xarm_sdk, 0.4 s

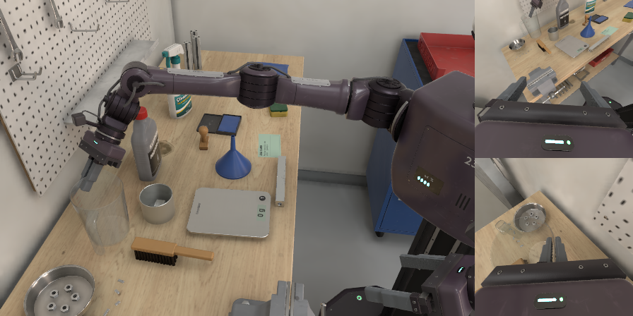R 722 -546 1079, 68 18 -71, 19 -98 -6, 6. L 418 75 1181, 23 -80 -56, -97 -11 -24, 110. Camera 833 223 1739, -45 -62 -64, -81 59 0
right.set_servo_cartesian([722.0, -546.2, 1079.0, -175.4, -44.5, 8.0])
right.set_gripper_position(44)
left.set_servo_cartesian([417.6, 74.9, 1181.0, -157.0, -52.9, -102.1])
left.set_gripper_position(850)

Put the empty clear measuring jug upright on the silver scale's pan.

right.set_servo_cartesian([675.7, -547.0, 1129.1, -174.8, -44.3, 1.9])
right.set_gripper_position(1)
left.set_servo_cartesian([416.4, 73.6, 1181.6, -156.8, -52.9, -102.3])
